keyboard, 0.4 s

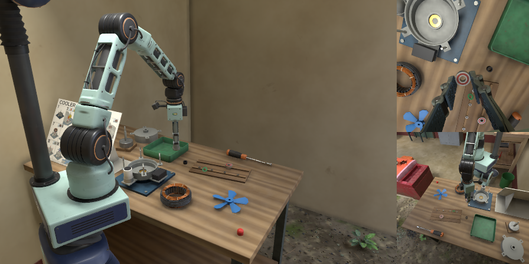R -97 593 1269, 1 100 1, -8 -1 100, 31. Base. Camera 742, 0 39 92, 100 0 0

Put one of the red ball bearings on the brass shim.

> a101 r2 s34 x7
